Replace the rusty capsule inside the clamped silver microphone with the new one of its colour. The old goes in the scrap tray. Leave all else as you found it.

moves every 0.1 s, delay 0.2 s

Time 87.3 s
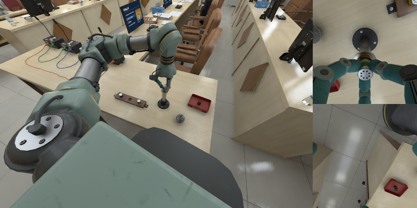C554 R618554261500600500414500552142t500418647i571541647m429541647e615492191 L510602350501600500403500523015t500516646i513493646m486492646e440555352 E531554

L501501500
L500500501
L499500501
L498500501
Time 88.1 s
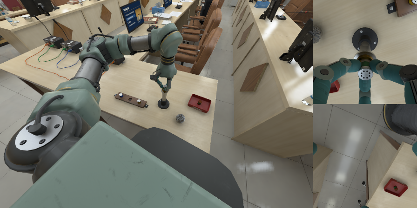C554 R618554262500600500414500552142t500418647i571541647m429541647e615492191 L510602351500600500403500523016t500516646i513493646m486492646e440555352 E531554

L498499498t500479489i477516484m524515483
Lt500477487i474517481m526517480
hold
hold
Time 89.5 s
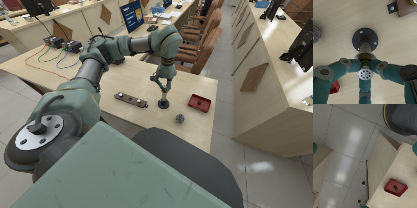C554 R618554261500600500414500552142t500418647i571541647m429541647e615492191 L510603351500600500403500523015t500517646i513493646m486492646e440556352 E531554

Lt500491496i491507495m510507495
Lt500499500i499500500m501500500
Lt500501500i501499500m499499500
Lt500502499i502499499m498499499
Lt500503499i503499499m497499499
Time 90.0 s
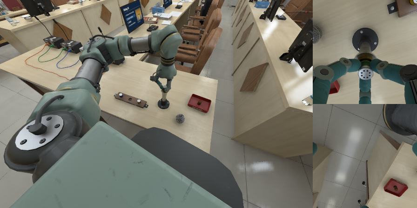C554 R618554261500600500414500552142t500418647i571541647m429541647e615492191 L510603351500600500403500523018t500518647i514492647m485492646e440556352 E531554

Lt500508500i509495500m493496500
Lt500516500i515491500m486492500
Lt500522501i520488501m481488501
Lt500519500i518490500m483490501
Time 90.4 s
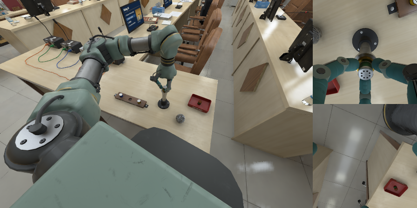C554 R618554262500600500414500552142t500418647i571541647m429541647e615492191 L510604351500600500403500523030t500524646i520489646m480489646e441556352 E531554

hold
hold
hold
Lm499499500
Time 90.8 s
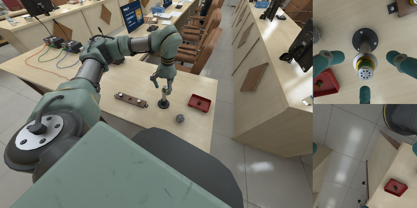C554 R618554262500600500414500552142t500418647i571541647m429541647e615492191 L510604351500600500403500523073t500545646i539478647m462478647e441556352 E531554

Li500499500
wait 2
L499493499
L499482499
L503472495
L510467486
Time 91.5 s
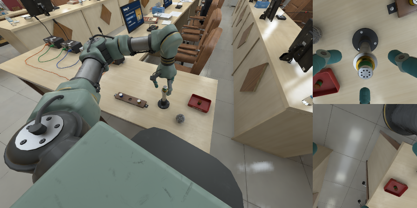C554 R618554262500600500414500552142t500418647i571541647m429541647e615492191 L510601351500600500403500523076t500546646i540477647m461477647e441555352 E531554

L519474473
L527487461
L531505456
L531520457
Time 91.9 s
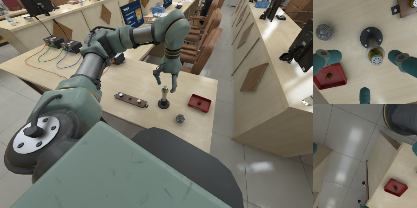C554 R618554262500600500414500552142t500418647i571541647m429541647e615492191 L516592342500600500403500523076t500546646i540477647m461477647e449550353 E531554

L528532461
L524541465
L519545471
L515546476
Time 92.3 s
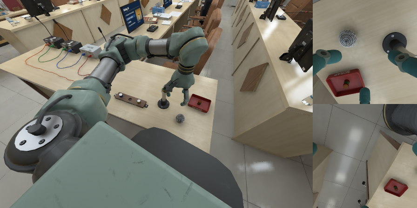C554 R618554262500600500414500552142t500418647i571541647m429541647e615492191 L528605326500600500403500523076t500546646i540477647m461477647e463558352 E531554

L510541483
L506534490
L502523496
hold
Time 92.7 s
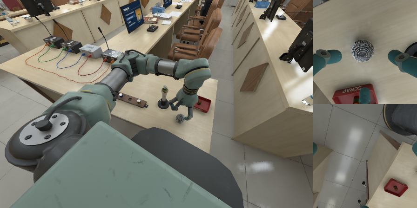C554 R618554262500600500414500552142t500418647i571541647m429541647e615492191 L532620321500600500403500523076t500546646i540477647m461477647e469570350 E531554

hold
L498499499
hold
hold
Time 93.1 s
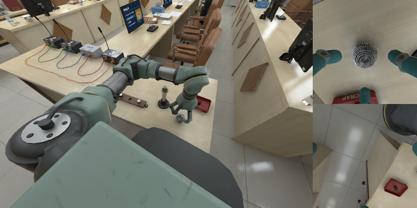C554 R618554262500600500414500552142t500418647i571541647m429541647e615492191 L533622320500600500403500523076t500546646i540477647m461477647e469573349 E531554

hold
L499510501t500496500i496502500m504502500
L500521502t500495500i496503500m504503500
L500529501t500495500i496503500m504503500
L500528501t500495500i496503500m504502500
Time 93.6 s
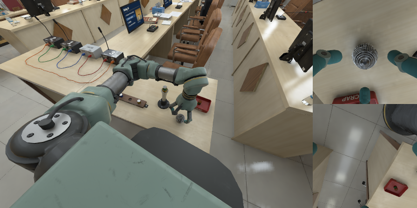C554 R618554262500600500414500552142t500418647i571541647m429541647e615492191 L533626321500600500403500523070t500543646i537478647m463479647e469575349 E531554

L499523500i495503499m505503499
L499516500t500489498i485508496m515508496
L499508499t500496499i495503499m505503499
Lt500502501i503498501m497498501
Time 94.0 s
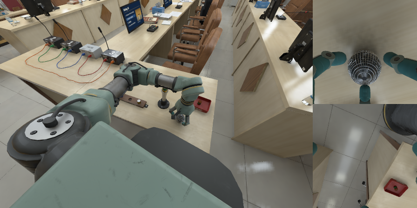C554 R618554262500600500414500552142t500418647i571541647m429541647e615492191 L533635321500600500403500523054t500536646i530483645m470483646e468581347 E531554

Li506496502m494496502
Lt500503501m495497501
Li501499500m498499500
Lt500495500i496502500m504502500
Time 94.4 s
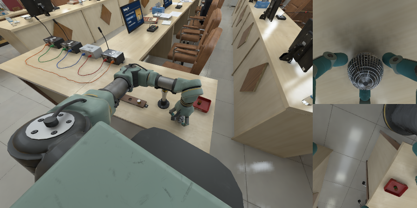C554 R618554262500600500414500552142t500418647i571541647m429541647e615492191 L533636321500600500403500523060t500538647i533481647m467481647e468582347 E531554

Lt500494500i496503500
Lt500494500i496503500m504503500
Lt500494500i496503500m505503500
Lt500494500i496502500m505503500
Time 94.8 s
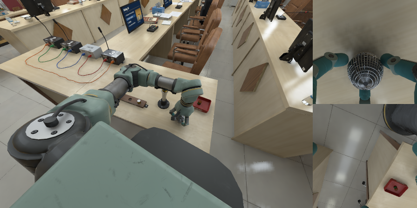C554 R618554262500600500414500552142t500418647i571541647m429541647e615492191 L533636321500600500403500523051t500533647i530483647m471483647e468582347 E531554

Lt500498500i499500500m501501500
Lt500490496i488507495m512507495
Lt500482492i477514489m523514489
L499497500t500476488i470518483m530518483
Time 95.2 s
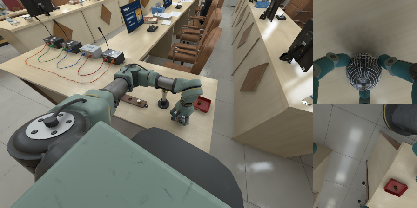C554 R618554262500600500414500552142t500418647i571541647m429541647e615492191 L533636321500600500403500523046t500529647i528484646m473484647e468582347 E531554

L499488500t500477489i471517484m529517484
L498477501
L496466504
L493459508t500478491
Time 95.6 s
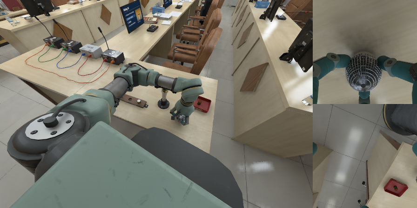C554 R618554262500600500414500552142t500418647i571541647m429541647e615492191 L533632321500600500403500523044t500528646i527484646m474484646e468579348 E531554

L488454514500498500500
L483451519500496500500
L480450523500495500500
L480449524500494500500
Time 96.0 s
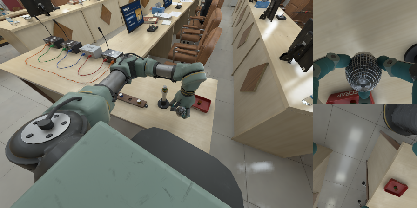C554 R618554262500600500414500552142t500418647i571541647m429541647e615492191 L529616326500600500402500521044t500528646i527485646m474484646e464568351 E531554

L480450525500494501500t500478490i470516485m527518485
L479452526500494501500
L476457529500494500500
L474464532500494500500
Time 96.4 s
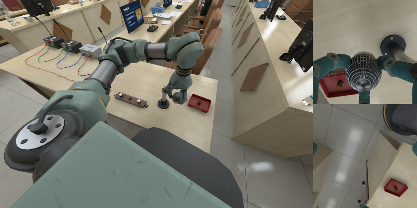C554 R618554262500600500414500552142t500418647i571541647m429541647e615492191 L522598335500600500401500514044t500528646i527484646m474484646e456555353 E531554

L472476535500494500500
L473489534500495500500
L480504524500495500500
L489514512
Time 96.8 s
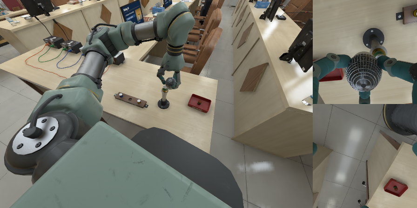C554 R618554262500600500414500552142t500418647i571541647m429541647e615492191 L513588348500600500400500506044t500528646i527484646m474484646e445547352 E531554

L496513503
L499506500501499500500
hold
hold
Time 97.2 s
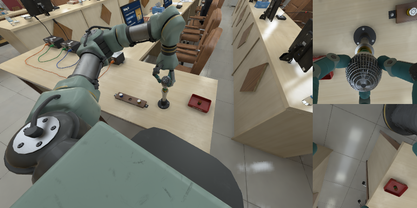C554 R618554262500600500414500552142t500418647i571541647m429541647e615492191 L510593351500600500400500503044t500528646i527484646m474484646e442550352 E531554

hold
L498506499
L497513500
L497516500
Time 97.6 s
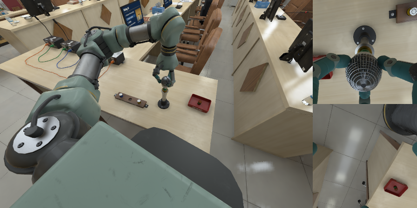C554 R618554262500600500414500552142t500418647i571541647m429541647e615492191 L510593351500600500400500503044t500528646i527484646m474484646e441550352 E531554

L498514499
L499511499
L499509499
L499506499
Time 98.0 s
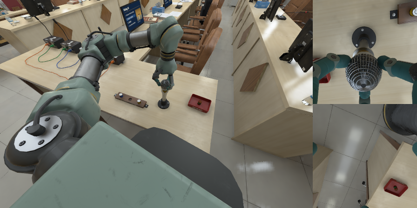C554 R618554262500600500414500552142t500418647i571541647m429541647e615492191 L510600351500600500400500503044t500528646i527484646m474484646e441554352 E531554

L499504499
hold
hold
hold
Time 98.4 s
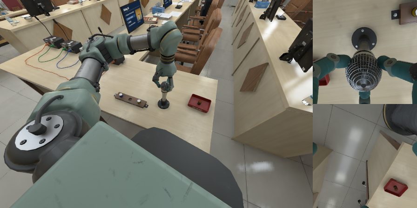C554 R618554262500600500414500552142t500418647i571541647m429541647e615492191 L510601351500600500400500503044t500528646i527484646m474484646e440556352 E531554

L498499500500509500500
L499499500500521500500
L499499501500538500500
L499499501500551500500
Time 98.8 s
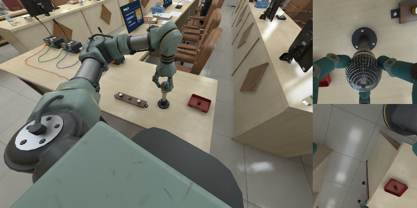C554 R618554262500600500414500552142t500418647i571541647m429541647e615492191 L510601351500600500401500514044t500528646i527484646m474484646e440555352 E531554

L499499501500559500500
L499499501500561500500
L500499500500562500500
L500499500501562500500
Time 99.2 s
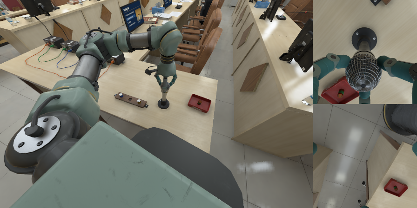C554 R618554262500600500414500552142t500418647i571541647m429541647e615492191 L510601352500600499441500581044t500528646i527484646m474484646e440550352 E531554

L500499500501562500500
L500499500501562500500
L500499499500561500500
L500499499500561500500
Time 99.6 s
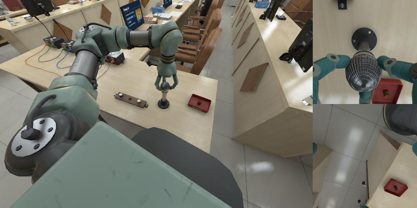C554 R618554262500600500414500552142t500418647i571541647m429541647e615492191 L510601352500600500516500599044t500528646i527484646m473484646e440545352 E531554

L500499499500561500500
L500499499500562500500
L500499499500562500500t500478491m529517485
L499499498500562500500
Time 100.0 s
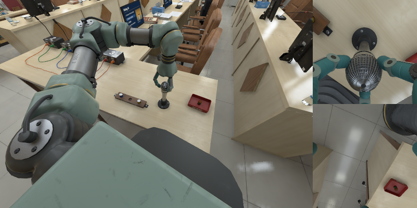C554 R618554262500600500414500552142t500418647i571541647m429541647e615492191 L510601351500600500582500558044t500528646i527484646m473485646e440541351 E531554

L499499498500562500500
L499499498500562500500
L499499498500561500500
L498499498500561500500
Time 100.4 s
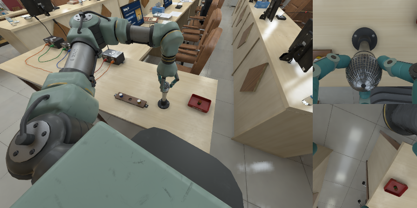C554 R618554262500600500414500552142t500418647i571541647m429541647e615492191 L510601351499600500600501492044t500528646i527484646m474485646e440537351 E531554

L498499498500562500500
L498499499500562500500
L498499499500562500500
L498499499500561500500
